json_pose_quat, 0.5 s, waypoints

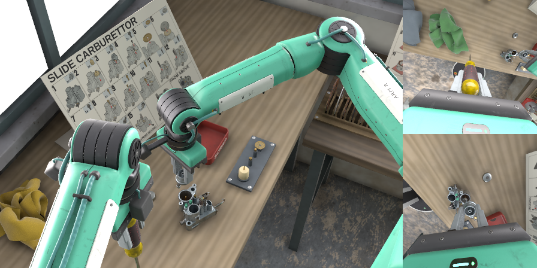R 592 -76 121, 0 0 -100, 99 -16 0, 26. L 483 181 333, -5 -1 -100, 24 -97 0, 31. Base. Camera 139 433 1053, 40 -51 -76, -79 -61 -1
{"right": {"position": [0.592, -0.076, 0.121], "rotation": [0.002, 0.761, 0.649, -0.001], "gripper": 0.026}, "left": {"position": [0.483, 0.181, 0.333], "rotation": [0.002, 0.993, 0.119, -0.025], "gripper": 0.031}, "base": [0.000, 0.000, 0.000]}

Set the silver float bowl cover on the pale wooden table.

{"right": {"position": [0.656, -0.125, 0.087], "rotation": [0.002, 0.761, 0.648, -0.001], "gripper": 0.019}, "left": {"gripper": 0.000}}
